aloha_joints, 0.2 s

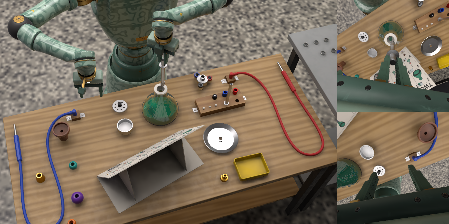R joints 112 61 -103 111 127 -104 95, 464 -302 253, 1 0 -100, -22 -98 0, 68. L joints 120 9 -91 83 148 -117 71, 476 -4 379, 0 2 -100, 67 74 2, 14. Torso joints 289. Base. Camera 1534 -367 1719, -51 19 -84, 31 95 3
[2.090, 0.160, -1.594, 1.454, 2.590, -2.038, 1.245, 0.12, 1.950, 1.060, -1.795, 1.937, 2.218, -1.812, 1.651, 0.61, 0.289, 0.000, 0.000, 0.000]

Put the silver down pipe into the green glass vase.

[2.065, 0.160, -1.594, 1.469, 2.552, -2.012, 1.244, 0.00, 1.950, 1.060, -1.795, 1.938, 2.218, -1.811, 1.651, 0.61, 0.289, 0.000, 0.000, 0.000]
